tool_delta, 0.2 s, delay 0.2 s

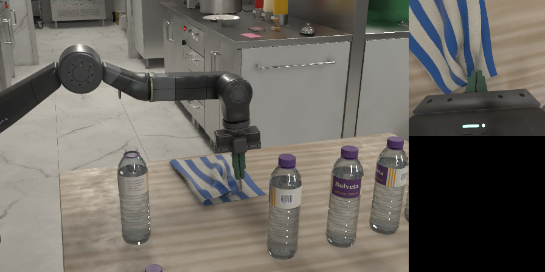R 88 559 1181, 8 100 0, 99 -8 11, 2. Camera 608, 0 36 93, 100 1 0

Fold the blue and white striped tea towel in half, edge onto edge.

R492530524489500478498
